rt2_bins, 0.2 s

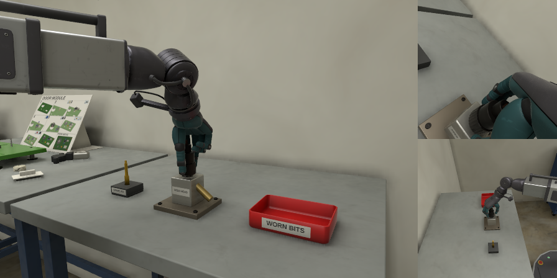R 664 -196 101, -3 1 -100, 95 31 -2, 46, tips 15 17 122, 23 78 123, 7 79 123, -9 30 75, -18 31 64. Base. Camera 132 -586 264, 84 52 -16, 52 -85 -2

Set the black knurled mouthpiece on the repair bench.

0 128 128 128 128 128 42 129 128 128 128 128 128 128 128 128 128 128 129 129 128 129 132 128 128 128
